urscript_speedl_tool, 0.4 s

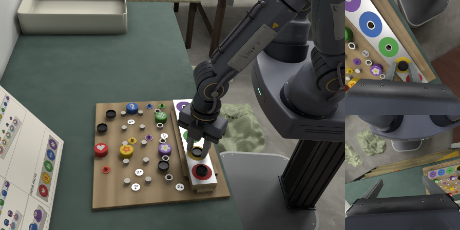R 194 374 972, 0 100 0, -2 0 -100, 110. L 111 633 568, 0 100 0, 85 0 -53, 32. Base. Camera 679, 5 67 74, 100 -7 0

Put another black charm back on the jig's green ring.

speedl(in_tool([0.000, 0.000, 0.000, 0.00, 0.00, 0.00]), a=5) # right
rq_move(0) # right
speedl(in_tool([-0.001, 0.001, -0.025, 0.00, 0.00, 0.00]), a=5) # left
rq_move(152) # left
set_base([0.000, 0.000, 0.000])
